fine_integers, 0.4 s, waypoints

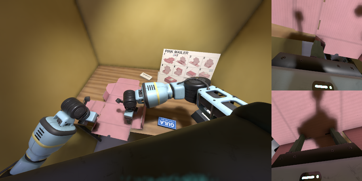R 412 -51 15, 0 1 -100, 89 -46 0, 85. L 418 184 56, 11 -4 -99, -43 -90 -1, 0. Base. Camera 143 -18 607, 63 -16 -76, -24 -97 0
41193,-5144,1482,-26819,-16242,-146,8453,41847,18382,5570,30453,-6959,1804,0,0,0,0

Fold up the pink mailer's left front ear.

40938,-5557,414,-26869,-16214,42,8479,40634,15475,2211,30672,-7013,210,0,1,17,5
